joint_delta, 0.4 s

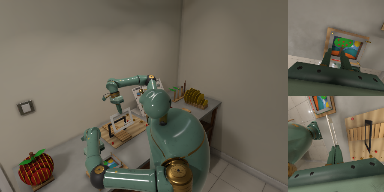R joints 30 113 -10 115 -91 120 -57, 308 -415 301, -19 22 -96, 57 -77 -29, 0. L joints 95 -9 -87 72 115 -104 60, 471 -135 142, 6 -9 -99, -80 -60 0, 28. Torso joints 284. Base. Camera 258 685 952, -10 -89 -44, -99 13 -2

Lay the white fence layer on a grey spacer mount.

R197480718399617506496500 L551520551656423578609500
